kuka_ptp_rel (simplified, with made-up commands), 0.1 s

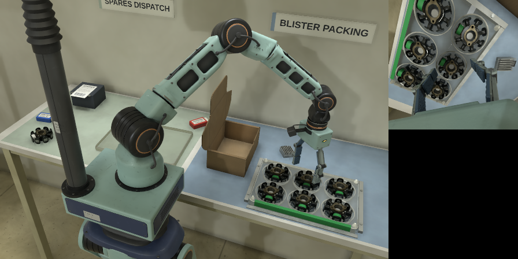R joints 31 52 -30 85 30 52 -25, 389 -441 67, -2 0 -100, 71 70 -1, 99. Torso joints 419. Base. Camera -660 -422 897, 77 29 -56, 36 -93 1

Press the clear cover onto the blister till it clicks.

PTP_REL {A1 -1.97, A2 -2.98, A3 -0.99, A4 2.34, A5 -0.85, A6 0.60, A7 1.56}
GRIP(58.9)
